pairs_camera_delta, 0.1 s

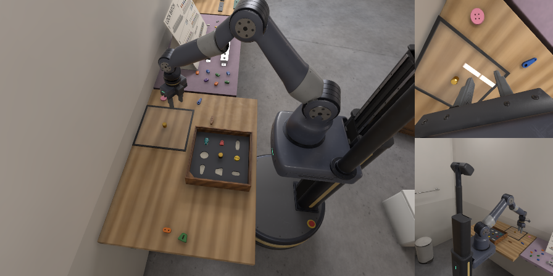R -139 -159 1063, -1 57 82, 67 -61 42, 44. Base. Camera 871, 1 -56 -83

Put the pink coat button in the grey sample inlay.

position x=-41 y=-40 z=+34 rotation rx=+0.1 ry=-9.5 rz=-14.1 | base forward=+0 left=+0 turn_left=+0.0
